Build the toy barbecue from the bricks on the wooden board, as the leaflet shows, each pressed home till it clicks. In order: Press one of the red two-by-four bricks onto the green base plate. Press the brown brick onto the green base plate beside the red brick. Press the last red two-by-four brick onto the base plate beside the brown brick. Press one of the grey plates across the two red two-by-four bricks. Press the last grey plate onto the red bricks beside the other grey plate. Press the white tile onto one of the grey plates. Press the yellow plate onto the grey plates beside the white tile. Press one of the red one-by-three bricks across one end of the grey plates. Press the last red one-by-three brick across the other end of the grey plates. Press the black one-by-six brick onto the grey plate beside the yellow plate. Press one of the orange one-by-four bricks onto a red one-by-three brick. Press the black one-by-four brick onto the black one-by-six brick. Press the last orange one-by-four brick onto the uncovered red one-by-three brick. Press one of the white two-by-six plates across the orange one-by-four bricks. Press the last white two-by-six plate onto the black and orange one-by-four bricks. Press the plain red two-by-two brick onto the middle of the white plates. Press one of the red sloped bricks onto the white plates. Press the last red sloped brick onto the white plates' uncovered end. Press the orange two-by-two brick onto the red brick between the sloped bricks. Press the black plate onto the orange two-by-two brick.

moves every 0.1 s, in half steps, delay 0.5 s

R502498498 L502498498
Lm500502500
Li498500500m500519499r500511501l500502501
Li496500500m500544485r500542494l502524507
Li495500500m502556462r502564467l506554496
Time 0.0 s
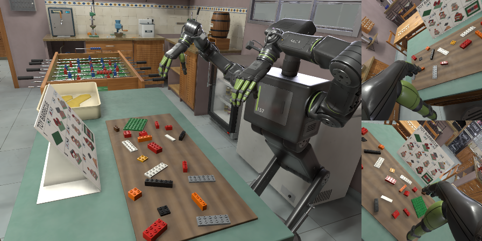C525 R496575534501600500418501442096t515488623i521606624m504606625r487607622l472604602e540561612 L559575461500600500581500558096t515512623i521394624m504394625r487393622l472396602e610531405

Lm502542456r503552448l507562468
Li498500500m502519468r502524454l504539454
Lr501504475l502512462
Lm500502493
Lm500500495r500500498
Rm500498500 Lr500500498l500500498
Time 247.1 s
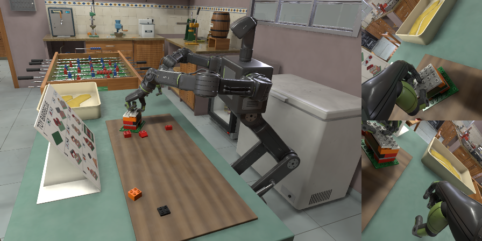C525 R463626595500600500405500470027t516518606i517576608m506543574r490540566l479539560e507579677 L447625534500600500599500484008t517469607i518438608m507455562r490457556l478458551e527569477

L502512498500498500500t500494498i501507497
Lt500493497i501508496
Lt501492497
L502510498t501491497i502509496
L502508498
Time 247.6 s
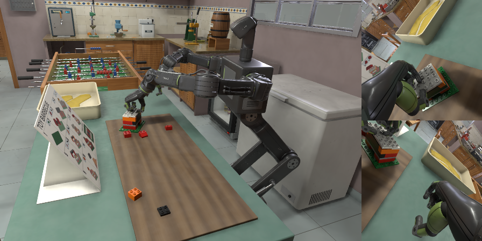C525 R463626595500600500405500470027t516518606i517576608m506543574r490540566l479539560e507579677 L447626534500600500599500484008t517469606i518438607m507455562r490457556l478458551e527570477

hold
Lt500491497
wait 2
L502504498t500496499i501505498
L502500498t501500500i500501500
L502498498t500502500i500498500
L502494498t500504501i500496500
L504488498
L508484499t499502500i499497500m500501503r500501502l500501502e504484500
L526488499m500502507r500501503l500501503e511486489
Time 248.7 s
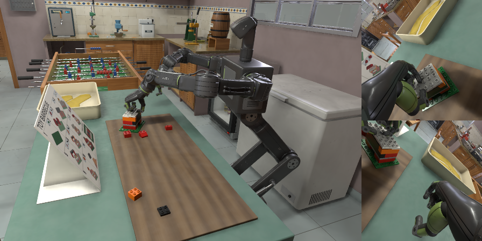C525 R463626595500600500405500470027t516518606i517576608m506543574r490540566l479539560e507579677 L447626534500600500599500484008t518469606i518438607m507455562r490457556l478458551e527570477

L540496496t500500499m500502507r500502508l501502506e514496480
L530504497m500501507r500501506l501502505e510500485
L512512499m500500505l500501502
L502522500m500500504r500500502l500500502
L502532500r500500502l500500502
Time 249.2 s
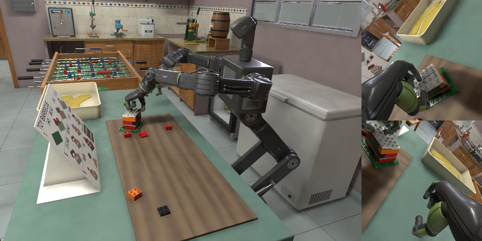C525 R463626595500600500405500470027t516518606i517576608m506543574r490540566l479539560e507579677 L447624534500600500599500485014t517473607i518433607m507455564r490458557l478459551e527568477

L504542500i499498503
L506550499i499497505r500500502l500500502
L508546499i499495507
L510536501i498494510
L512508501i498492511
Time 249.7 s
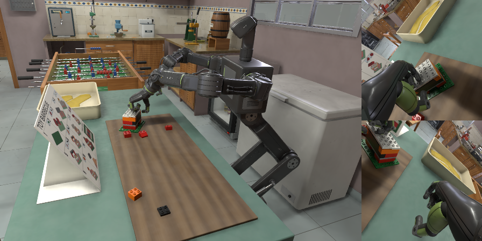C525 R463626595500600500405500470027t516518606i517576608m506543574r490540566l479539560e507579677 L452626534499600501599501485012t517473606i518435604m507457573r490460564l478461557e529568473

L512484501495502492500i497492512
L508486499i498492509
L502494500498500498500
L502498500i500500499
Li500501497
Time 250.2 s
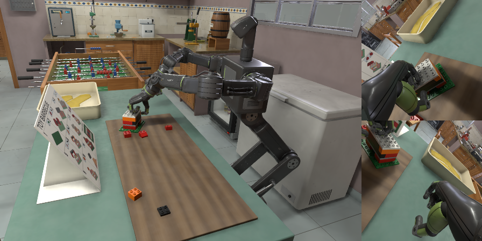C525 R463626595500600500405500470027t516518606i517576608m506543574r490540566l479539560e507579677 L451627534497600502599503485011t517473606i519436602m507457574r490460566l478461559e529570473

Li501502496
Li501505497
L502494500t500498499i501507497r500500499l501500499
L502490500t500495499i501509497m500500497r500500497l501500497
L502482498t499499500i500502499m500499500r499500500l501500500e502488502
L501476494500498500500t500500501i500497501r500500501l500500501e504482502
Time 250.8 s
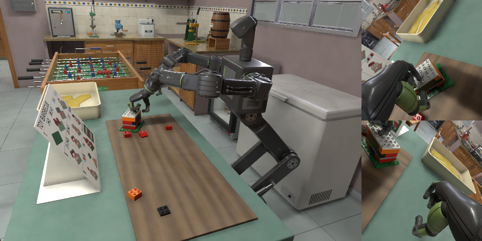C525 R463626595500600500405500470027t516518606i517576608m506543574r490540566l479539560e507579677 L452625534500600500599500484015t518473606i517430610m507457574r490460566l478461559e529568473

L494472479500486500500
L483478455500472500500
L470492427500456500500
L462512405500444500500
L467542415500448500500
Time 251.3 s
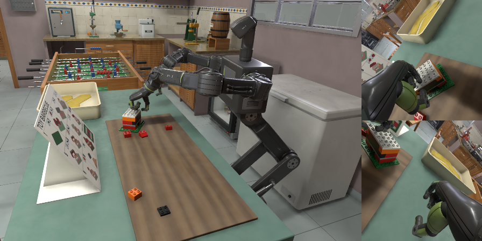C525 R463626595500600500405500470027t516518606i517576608m506543574r490540566l479539560e507579677 L452623533500600500599500484008t517470606i518438607m507457573r490460565l479461558e530567474

L475564436500462500500e487526507
L486566463500478500500
L494558481500488500500
L499542492498494500500
L502524496
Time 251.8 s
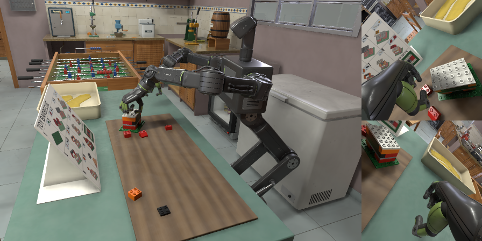C525 R463626595500600500405500470027t516518606i517576608m506543574r490540566l479539560e507579677 L445622516500600500598500521011t518471607i518434608m507456574r490460566l479461559e530565473

L502508500500500502500
hold
L502498500
hold
hold
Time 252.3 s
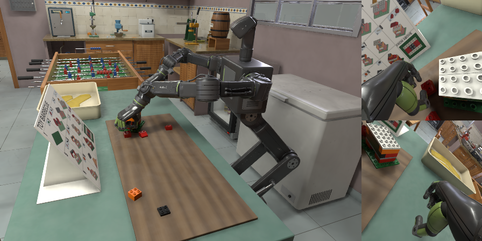C525 R463626595500600500405500470027t516518606i517576608m506543574r490540566l479539560e507579677 L442637508501600500593499537011t518471607i518434608m507456574r490460566l479461559e528573474

L500502502500498500500
L500508504
L502512504
L502514500
L502508500
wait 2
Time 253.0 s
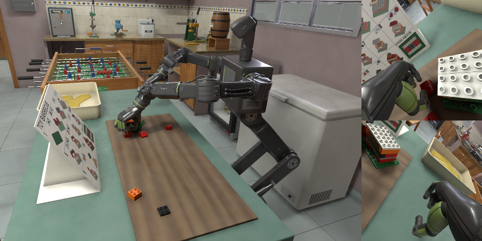C525 R463626595500600500405500470027t516518606i517576608m506543574r490540566l479539560e507579677 L442638508500600500593500537011t518471607i518434608m507456574r490460566l479461559e528574474

Lt500495500i500504501
L502502500
Li500505501
Lt500499499i500500499
Lt501496497i501504497m500501498r500500498l500500499
Lt501492496i501507496m500500497r500500497l501500497
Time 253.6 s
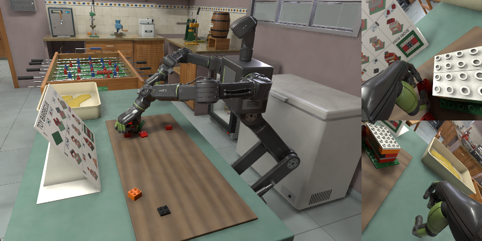C525 R463626595500600500405500470027t516518606i517576608m506543574r490540566l479539560e507579677 L442641509500600500593500538011t518471607i518434607m507456574r490460566l479461559e527575475

L502496498
L502486498t501491496i501508497m500500497r500500497
L502468500t501492497i501507498m500500497r500500497l500500498
L502450502t501494497i501506498m500500497l500500498e504472502
L503432506500504500500m500500497r500500497l500500498e504464504
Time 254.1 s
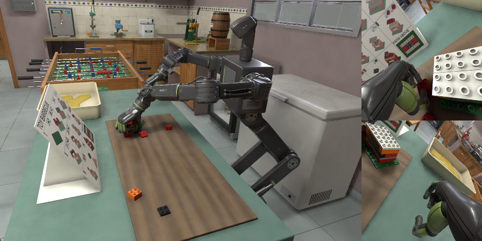C525 R463626595500600500405500470027t516518606i517576608m506543574r490540566l479539560e507579677 L442641509500600500593500538008t517470606i518437607m507456573r490460566l479461559e527575475

L504414516500510500500m500500497r500500497l500499498e506462503
L504412534500520500500m500500497l500499498e505462508
L506428554500532500500m500500497r499499497l500499498
L505454570500540500500
L504482578500544500500m500499498l500499499
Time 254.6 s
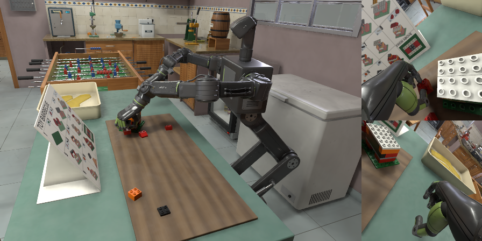C525 R463626595500600500405500470027t516518606i517576608m506543574r490540566l479539560e507579677 L442635509500600500593500538007t517469607i518438608m507456568r491460561l479461555e528572475

L504500574500542500500
L504506558500534500500r500498499l500499499
L504508540502524502500
L504510522502514502500
L503508510i501507497
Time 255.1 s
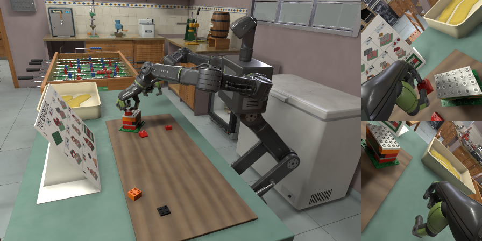C525 R463626595500600500405500470027t516518606i517576608m506543574r490540566l479539560e507579677 L442616520500600500599500515007t518469606i518438608m507456564r490459557l479460552e528564477

L502502502500502500500
hold
hold
hold
hold
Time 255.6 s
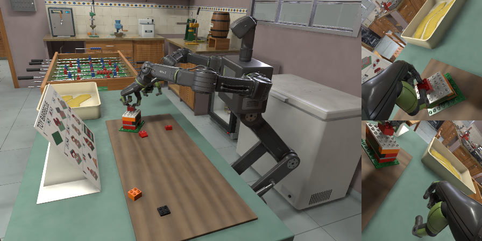C525 R463626595500600500405500470027t516518606i517576608m506543574r490540566l479539560e507579677 L442618535500600500599500487008t518469606i518438608m507455563r490457556l478458551e525567480

hold
L506500501500504502500
L510502503500508502500e504496496
L506504499500506502500
L502504496
L498506496
L498506496t499494497i501507496
L500510498
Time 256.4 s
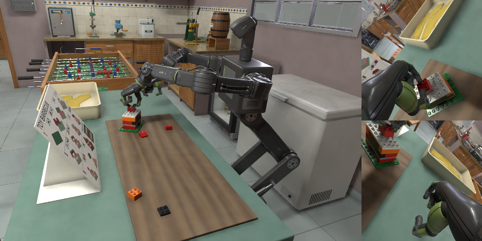C525 R463626595500600500405500470027t516518606i517576608m506543574r490540566l479539560e507579677 L442619535500600500599500485008t518469606i518438608m507455563r490457556l478458551e525567480

L502512498
L502520498t500493497
L502524498t500492497i502509496
L502520498
Lt501491497
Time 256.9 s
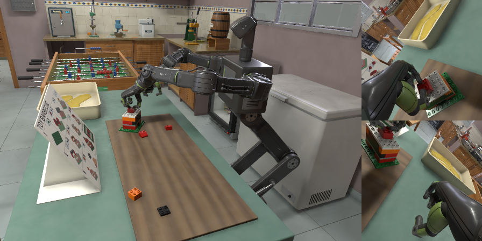C525 R463626595500600500405500470027t516518606i517576608m506543574r490540566l479539560e507579677 L442621535499600500598501482008t518469606i518438608m507455563r490457556l478458551e525568480

L502510498
L502502498
L502500498
hold
hold
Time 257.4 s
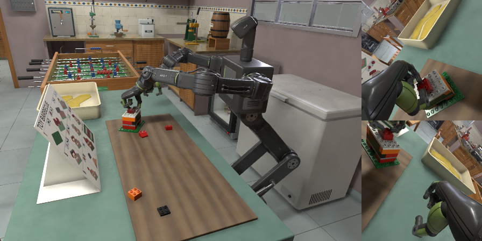C525 R463626595500600500405500470027t516518606i517576608m506543574r490540566l479539560e507579677 L442622535498600500598502482008t518469606i518437607m507455563r490457556l478458551e525569480

L504498500
hold
hold
hold
Lt500492497i501507497
Lt500497499i500503499
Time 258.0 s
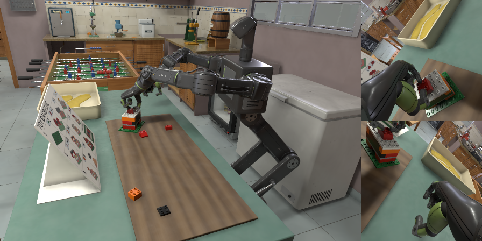C525 R463626595500600500405500470027t516518606i517576608m506543574r490540566l479539560e507579677 L442622535499600500598501482008t518469606i518437608m507455563r490457556l478458551e525569480

L502502498t500501500i500499500
Lt500503500i500497500
Lt500506501i500495500
Lt499514501i499486500m500501504r500500503l500501503
Lt497514501i498485500m500501506r500501504
Lt497514501i498488500r500503505l501502506
Lt499504499i499498500m500500506r500502505
Lt501499499i500502500m500500505r500500504l500500503
Lt501497499m500500505r500499503l500500502
Lr500500502l500500502
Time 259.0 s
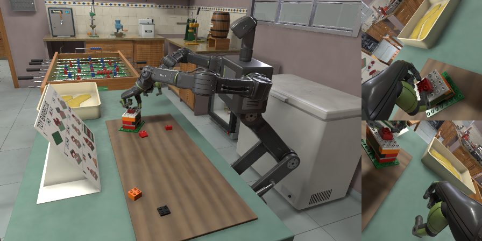C525 R463626595500600500405500470027t516518606i517576608m506543574r490540566l479539560e507579677 L442622535499600500598501482020t517477607i518428607m507456565r490457557l478459552e525569480

Lt500499500i500501500r500500502
L502496500
L502494500r500501501
L502484500r500501501
L504476498
L511472487500490500500
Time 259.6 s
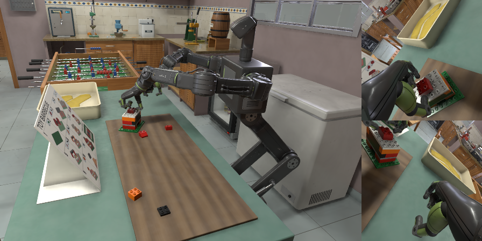C525 R463626595500600500405500470027t516518606i517576608m506543574r490540566l479539560e507579677 L442623535499600500598501482028t516483606i516424607m507456574r490459565l478461559e525569480

L521472472500474500500
L535478454500458498500
L546490439500444498500
L549506433500436498500e524478477
L549524433500436498500
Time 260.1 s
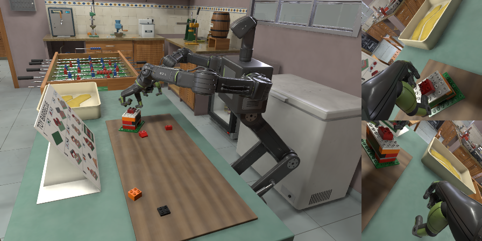C525 R463626595500600500405500470027t516518606i517576608m506543574r490540566l479539560e507579677 L442619535499600500599501483027t516482607i516424607m507456574r490460566l478461559e525568480

L541552446500446498500
L530580461500460498500
L521580472500472498500
L518566478500480498500e494526499
L513544487500488500500e494514503
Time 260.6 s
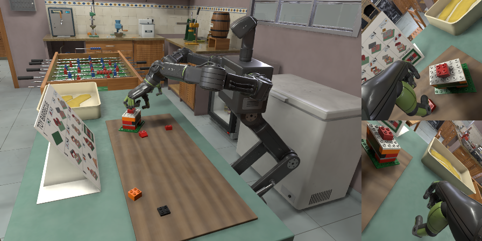C525 R463626595500600500405500470027t516518606i517576608m506543574r490540566l479539560e507579677 L453617520499600500595501530027t516482607i516424607m507456574r490460566l478461559e531562473

L508526495500494500500
L504512498
hold
hold
hold
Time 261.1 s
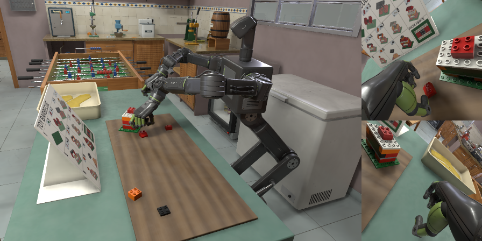C525 R463626595500600500405500470027t516518606i517576608m506543574r490540566l479539560e507579677 L459634511500600500582500557027t516482607i516424607m507456574r490460566l478461559e532568470

L500504504498498500500
L499512506
L500518504
L502516500
L502510498
L502506500
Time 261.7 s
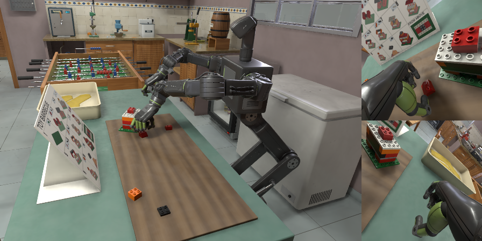C525 R463626595500600500405500470027t516518606i517576608m506543574r490540566l479539560e507579677 L460638510500600500580500560027t516482607i516424607m507456574r490460566l478461559e532569470

hold
hold
hold
L502498498502500502500t501488500i501511501
hold
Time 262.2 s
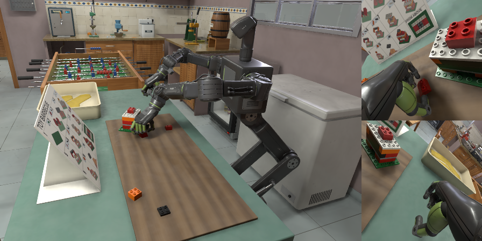C525 R463626595500600500405500470027t516518606i517576608m506543574r490540566l479539560e507579677 L460643511500600499580500560027t516482607i516424607m507456574r490460566l478461559e530572472

Li501512500
Lt501500500i500501499
Lt500503498i501504497m500500499r500500499
L502498500t500499497i501507496m500500497r500500497l501500497
Lt500495497i502508496
L502496500i501506498m500500497r500500497
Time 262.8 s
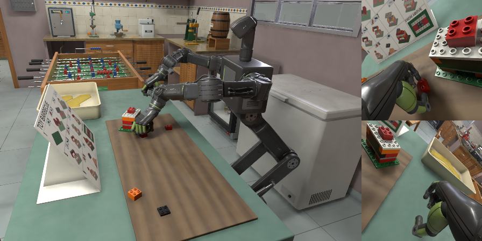C525 R463626595500600500405500470027t516518606i517576608m506543574r490540566l479539560e507579677 L460643511500600500580500560020t516477607i517429608m507456574r490460566l478461559e530572471

L502488500t500491498i501509497m500500497r500500497l501500498
L502478500i501510497m500500497r500500497l500500498
L502462500m500500497r500500497l500500498
L500446502500502500500m500500497r500500497l500500498
L491424509500512500500e510460501
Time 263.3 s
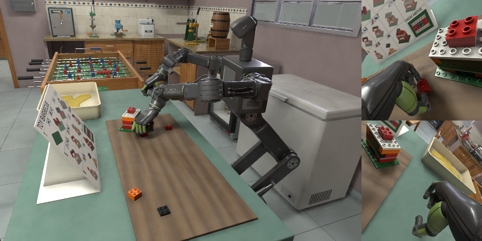C525 R463626595500600500405500470027t516518606i517576608m506543574r490540566l479539560e507579677 L460643511500600500580500560016t517476606i517434607m507456572r490460564l479460557e530572471

L482408518500524500500m500500497r500499498l500499498
L476404523500534500500
L473412527500538500500m500500497r500499498l500499498
L465444532500544502500
L460476538500552502500e487504513
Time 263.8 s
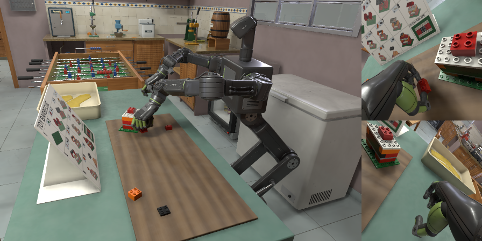C525 R463626595500600500405500470027t516518606i517576608m506543574r490540566l479539560e507579677 L459635511499600500580500560016t517475607i517433608m507456567r490460560l479460554e532569471

L462498536500552500500m500499499r499498499l500499499e484512516
L463502534500548502500
L471506527500538502500
L480508520502530502500
L487508513502520502500
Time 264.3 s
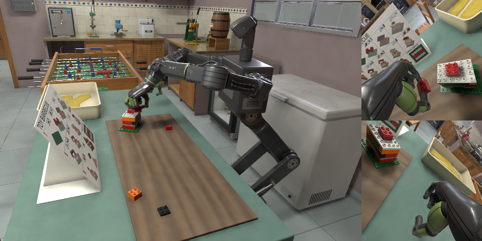C525 R463626595500600500405500470027t516518606i517576608m506543574r490540566l479539560e507579677 L452613518500600500595500531016t517475607i517433608m507456563r490459557l478459551e533561472

L493508507500512502500
L498506504
hold
hold
hold
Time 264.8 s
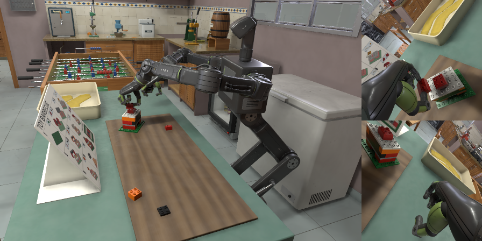C525 R463626595500600500405500470027t516518606i517576608m506543574r490540566l479539560e507579677 L442614526500600500600500491016t517475607i517433608m507455562r490458556l478458551e528565476

hold
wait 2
L506502497500502500500t501488495i503514493r500499500
L508510497t500487494i503515492
L506518499t501486494i503517492
L504524500
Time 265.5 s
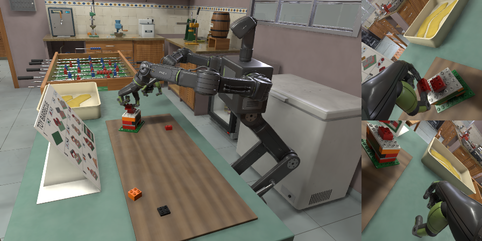C525 R463626595500600500405500470027t516518606i517576608m506543574r490540566l479539560e507579677 L441616528499600500599501485016t517475607i517433608m507455562r490458556l478458551e527567477

L504518502
L502510504
L500504504
R504498498 L500506502
R509496485 L500506500
R513496471 L498506500
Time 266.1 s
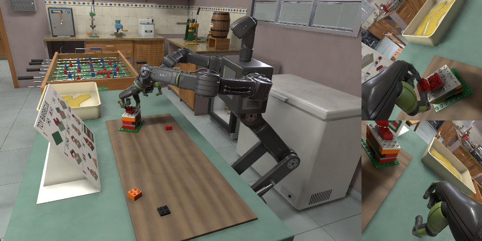C525 R463626595500600500405500470027t516518606i517576608m506543574r490540566l479539560e507579677 L442620527499600500599501485016t517475607i517433608m507455562r490457556l478458551e527569476

R521496454 L500510500
R528498439 L502514500
R532500422 L504518498
R535502414e460492422 L504522498e496506502
R539506408e461490412 L502522498e498504502
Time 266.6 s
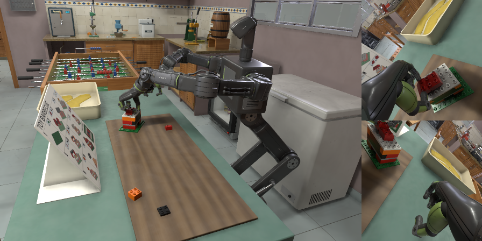C525 R464626594500600500405500470027t516518606i517576608m506543574r490540566l479539560e506579676 L441623528499600500599501485016t517475607i517433609m507455562r490457556l478458551e527570476

R537508410 Le500504500
R539512410 L504506498
R537516412 L504498498
R539520412 L504496500
R539524413500500502500
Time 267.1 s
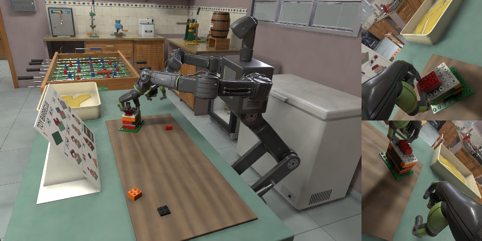C525 R472626576500600500405500470027t516518606i517576608m506543574r490540566l479539560e497578661 L441625528499600500599501485016t517475606i517433608m507455562r490457556l478458551e526571477

R538524420e498512408
R535522428e504508419
R528522441
R520520458498500500500
R511514475 L500498502
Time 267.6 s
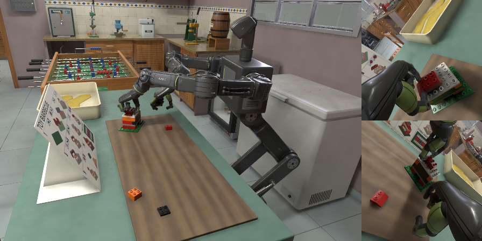C525 R482630551501600500405501470027t516518606i517576608m506543574r490540566l479539560e491579635 L441624528500600500599500484016t517475607i517433609m507455562r490457556l478458551e526570477

R507510489
R504506498
hold
Lt499486494
R502498502
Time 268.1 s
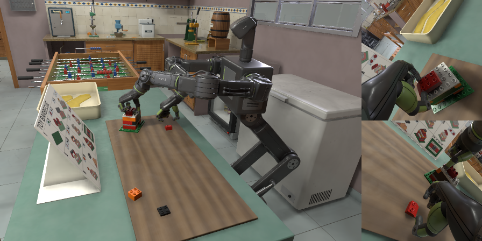C525 R490636534500600501405500470027t516518606i517576608m506543574r490540566l479539560e492583614 L441624528500600500599500485016t518475607i517433609m507455562r490457556l478458551e527570477

hold
hold
R500498504 L502498504
R501498506 L503498506
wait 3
R502510504 Lt500493497i502509496
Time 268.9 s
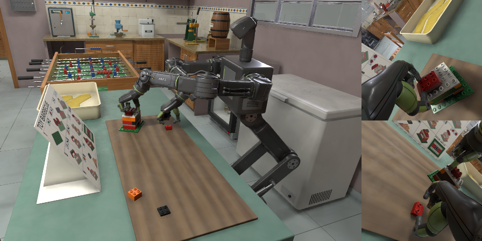C525 R491639531500600500405500470027t516518606i517576608m506543574r490540566l479539560e492584612 L441624528500600500599501485016t517475607i517433609m507455562r490457556l478458551e527570477

R503522508 Lt501500500i500501500
R501522506500498502500 Lt500502500i500498500
R500514504 L500494502t499505501i499496500
R502506502500500500500 L500486502t497508501i499491499m500501503r500501502l500501501
L502476500t499507499m500502507r500500504l501502505
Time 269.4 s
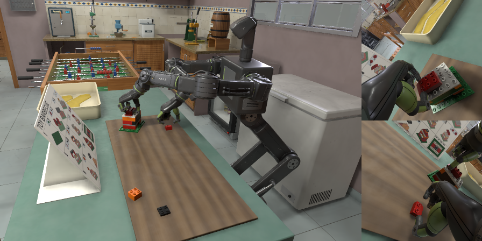C525 R491639531500600500405500470027t516518606i517576608m506543574r490540566l479539560e492584613 L441624528499600500599501485016t517475607i517433609m507455562r490457556l478458551e526570477

R502498502 L507466487500496500500t500501499i500496499m500501508r500502506l500501504
L509462471500492500500m500501507r500501503l501502504
L514474440500486500500i500501500m500500505r500503504l500501504e527484469
L521488411500480500500i500501500r500502503l501501504e537492454
L524496399500476500500r500501503e543500449
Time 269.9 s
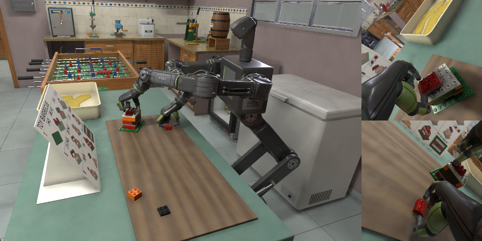C525 R491644532500600500405500469027t516518606i517576608m506543574r490540566l479539560e492587613 L441623528499600500599501484025t516481608i516427608m507456564r490458557l478459551e526570477

L524502397500476500500m499499501r500500502e543502453
L524506399500476498500l500500501
L524506401498476498500r500499501
L524508401498476500500
L524508401500476500500
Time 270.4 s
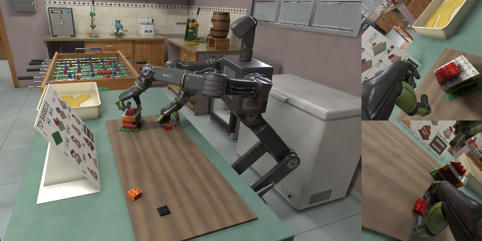C525 R491644532500600500405500469027t516518606i517576608m506543574r490540566l479539560e492587613 L444617515499600500600501495025t516481607i516425608m507457573r490460563l478461558e533567470

L524510401500474500500e536504474
L522512401500476500500
L522514399498476500500
L522518401498476498500
L522518403500476500500
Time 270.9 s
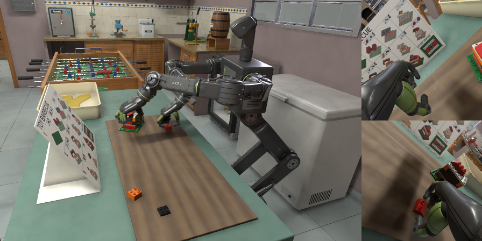C525 R491644532500600500405500470027t516518606i517576608m506543574r490540566l479539560e492587613 L451619483499600500598501521025t516481607i516425608m506456574r490460566l478461559e545569458

L522518401500476500500e523510488
L524520399500476500500e517508490
L522520401498476500500
L522524403498476500500
L522524403500476500500
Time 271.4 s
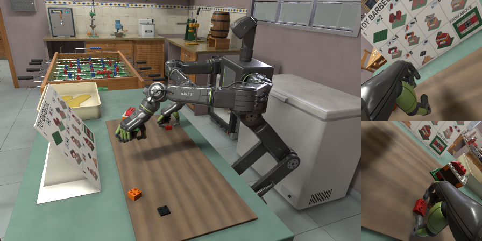C525 R491644532500600500405500470027t516518606i517576608m506543574r490540566l479539560e492587614 L458624455500600500590500543025t516481607i516425608m506456574r490459566l478461559e555572451

L521524409500478500500
L518522420498480500500
L515518434498484500500e490508505
L513514450498488500500e488504505
L509510469498492502500
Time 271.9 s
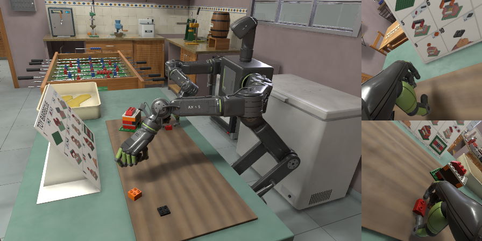C525 R491644532500600500405500470027t516518606i517576608m506543574r490540566l479539560e492587614 L464631427500600500578500563025t516481607i516425608m506456574r490459566l478461559e560575448

L507510485498494500500
L504504496
L500500502500500500500
hold
hold
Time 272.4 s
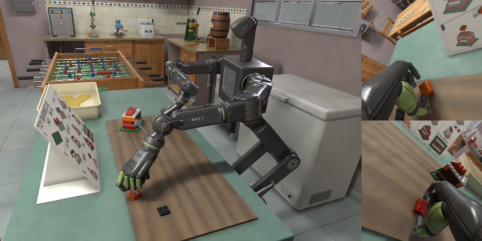C525 R491644532500600500405500470027t516518606i517576608m506543574r490540566l479539560e492587614 L468636409500600500568500573025t516481607i516425608m506456574r490459566l478461559e559578449

hold
hold
hold
L502494504
hold
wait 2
